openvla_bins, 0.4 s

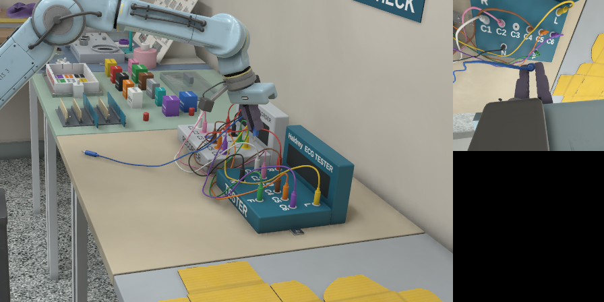R 56 -58 1420, 29 89 36, 69 6 -73, 10. Base. Camera 659, 8 -93 -37

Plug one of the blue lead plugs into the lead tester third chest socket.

156 152 171 171 171 123 0 128 128 128
